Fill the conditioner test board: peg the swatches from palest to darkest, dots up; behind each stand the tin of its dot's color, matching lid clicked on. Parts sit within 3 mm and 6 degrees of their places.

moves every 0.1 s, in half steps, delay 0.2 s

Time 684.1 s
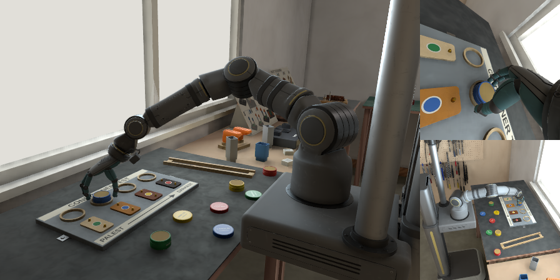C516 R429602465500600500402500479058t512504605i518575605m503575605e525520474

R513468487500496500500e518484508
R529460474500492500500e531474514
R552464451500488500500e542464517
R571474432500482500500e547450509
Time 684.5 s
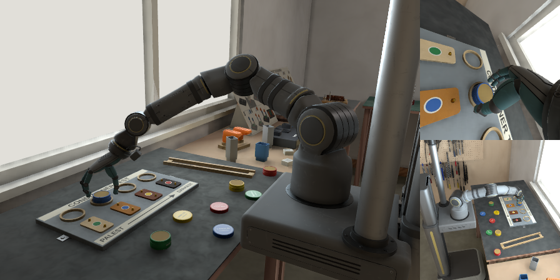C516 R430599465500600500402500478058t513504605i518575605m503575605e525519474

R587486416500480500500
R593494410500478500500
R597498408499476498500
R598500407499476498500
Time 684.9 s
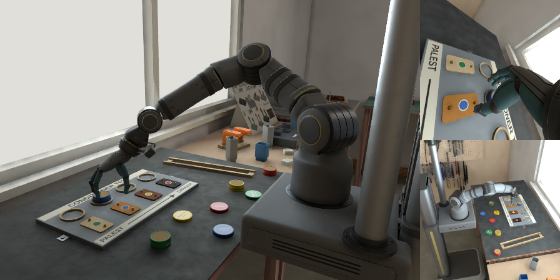C516 R442595454500600501405500469058t513504605i518575605m503575605e533512476

R597500408499476498500
R597500408499476498500
R593502410499476498500
R591504414497478499500
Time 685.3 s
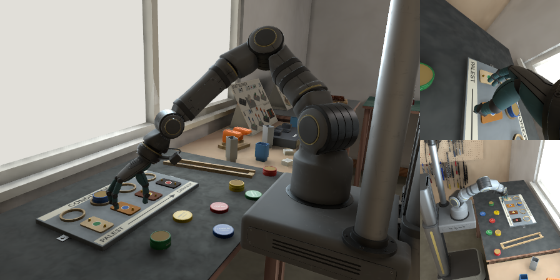C516 R457595438500600501410500457058t513504605i518575605m503575605e539502473

R580510423497480499500
R568514434499484498500
R545518455500488500500
R529518474
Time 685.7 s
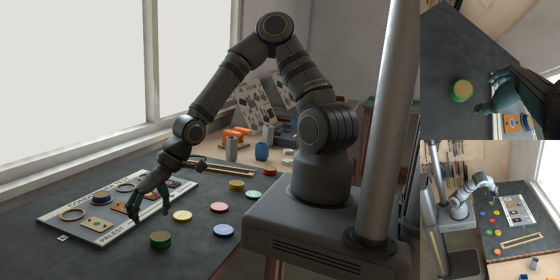C516 R472596424500600500416500446058t513504605i518575605m503575605e542494466

R512514488
hold
hold
hold
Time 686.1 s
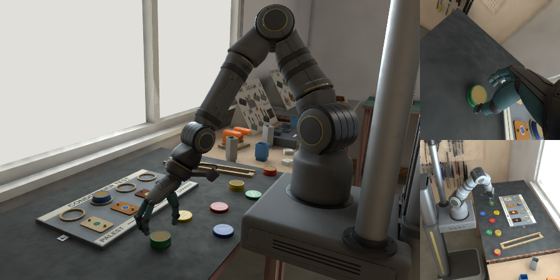C516 R477598420500600500418500443058t513504605i518575605m503575605e540490460

hold
R500506500
R502512499
R502524499
R501532502
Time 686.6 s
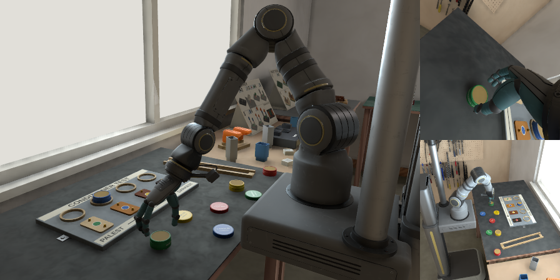C516 R477599419500600500418500443058t513504605i518575605m503575605e540490459

R501532502
R498526501e478514499
R501516502e488510503
Re494506506
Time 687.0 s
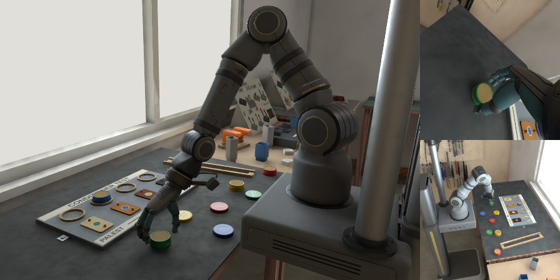C516 R477604419500600500418500443058t513504605i518575605m503575605e536491456

hold
hold
hold
Rt500503500i500497500m500497500
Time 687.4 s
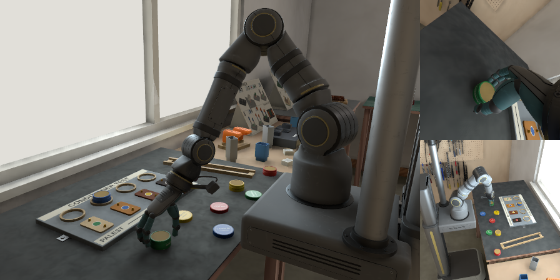C516 R477605419500600500418500443058t513504605i518575605m503575605e534493457

Rt500505500i500494500m500495500
hold
Rt500505500i500495500m500495500
Rt500504500i500495500m500495500
Rt500504500m500495500
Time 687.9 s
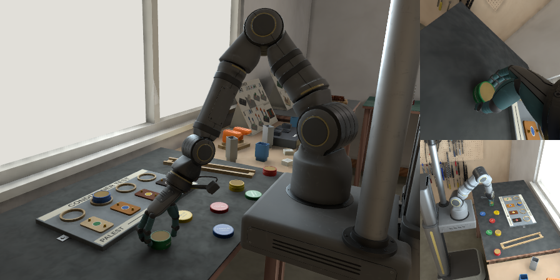C516 R477605419500600500418500443049t513508605i518570605m503570605e534492457

Rt500502500i500498500m501500500
Rt500506500i500497500m501500500
Rt500511499i500494500m500499500
Rm500497500
R498498501t501511498i499492499m500495499
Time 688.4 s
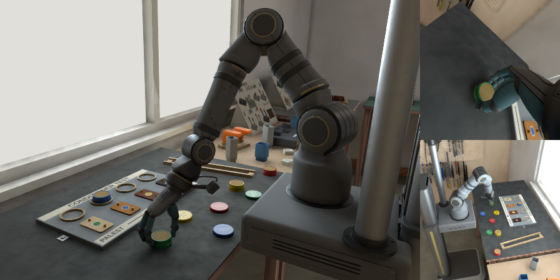C516 R477605419500600500418500443044t513510605i518567605m504568605e534492457

R498490501i499491498
R498480501m500495499
R490460506500502500500t501511499i500492499
R474446511500504500500
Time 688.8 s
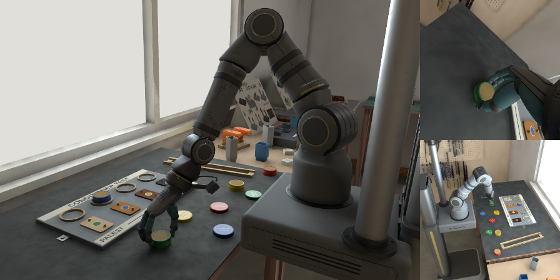C516 R477605419500600500418500443042t513512604i518566605m504567605e534492457

R443446525500508500500
R413456538499512498500
R390472546499516498500
R380486553500518500500
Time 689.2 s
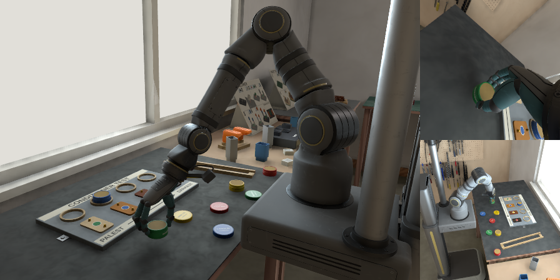C516 R473598421500600500417500444042t513511604i518565605m503566605e539491460

R377494552500518500500
R376498553501518502500
R376498553500518500500e445576521
R377500552499518503500e446588523
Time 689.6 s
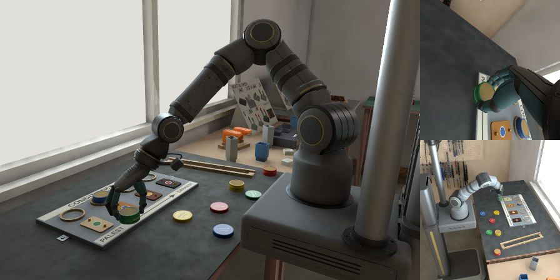C516 R455595428501600500412501452042t513511604i518565605m503566605e533499466

R380502553499518503500e448598522
R386504551501518502500e446592504
R398508544501516502500e447596497
R414514535501512502500e457606498
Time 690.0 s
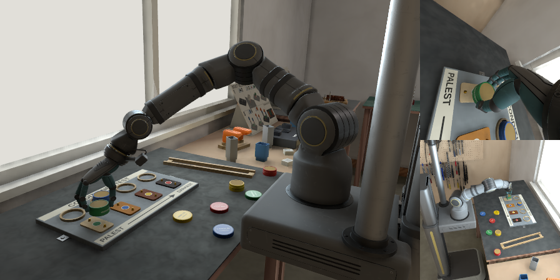C516 R434595437501600500408500461042t513512604i518565605m503566605e525513470

R440520524501508502500e470598501
R465522519501506502500e483576503
R485516509
hold
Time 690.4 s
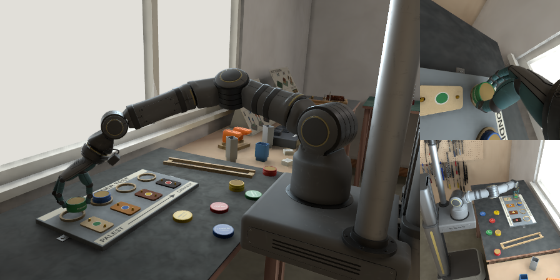C516 R419597443501600500405501468042t513512604i518565605m503566605e517530470

hold
hold
R498506501
R498512501e501518502
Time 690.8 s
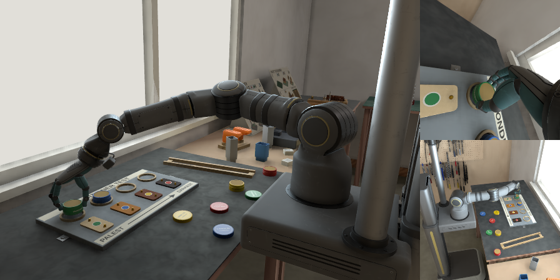C516 R417599444500600500405500469042t513512604i518565605m503566605e516535470

R498518501
R501516502
R503512501
R503506501
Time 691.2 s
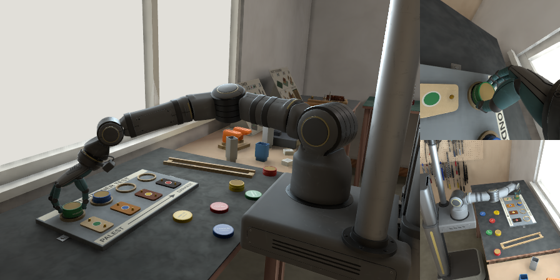C516 R417601444500600500405500469042t513512604i518565605m503566605e516537470

hold
hold
Rt500506500i499496500m500498500
Rt500499500i499500500m500499500
Ri500501500m500501500
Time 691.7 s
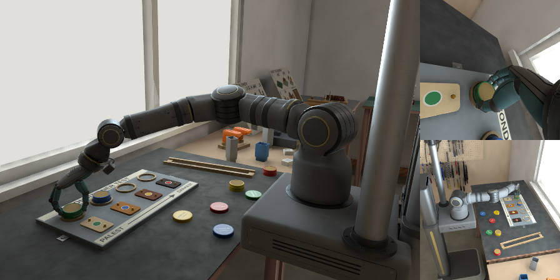C516 R417602444500600500405500469042t513512605i518566605m503566605e516538470

Rt500498500i500501500m500502500
Rt500498500i500502500m500503500
Rt500497500i500502500m500503500
Rt500494500i500508500m500506500
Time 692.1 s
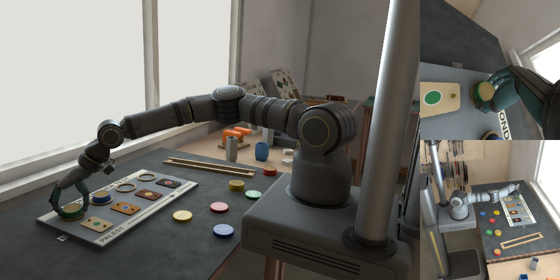C516 R417602444500600500405500469045t513510605i518568606m503568605e516538470

Ri500506500
Rm500504500
hold
R500494500
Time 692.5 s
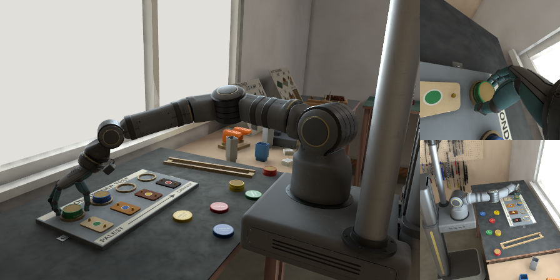C516 R417602444500600500405500469056t513505605i518574606m503573605e516538470

R498484501
R505470504
R518452510500502500500e517456513
R544446523500504500500e537428527
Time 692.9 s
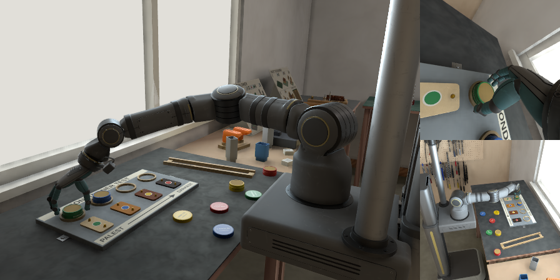C516 R417601444500600500405500469058t513504605i518575606m503574605e516537470

R575452537500506500500e562412542
R602470551500508500500e585414554
R619486560499508498500
R625496561499510498500
